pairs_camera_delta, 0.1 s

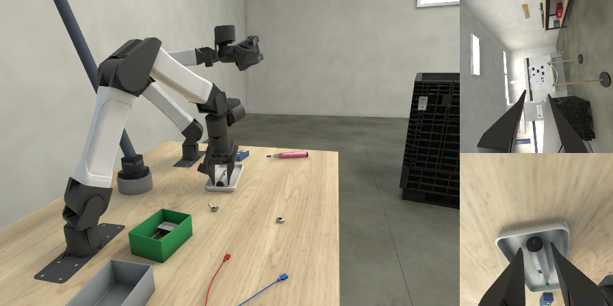R -26 84 919, 10 82 57, -98 0 17, 42. L 74 -289 939, 65 19 -73, 29 83 47, 30. Camera 1194, -3 -95 -30

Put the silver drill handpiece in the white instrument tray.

R: position x=-1 y=-3 z=-3 rotation rx=-0.5 ry=-0.2 rz=+0.4 | L: position x=+0 y=+0 z=+0 rotation rx=+0.0 ry=-0.1 rz=+0.0
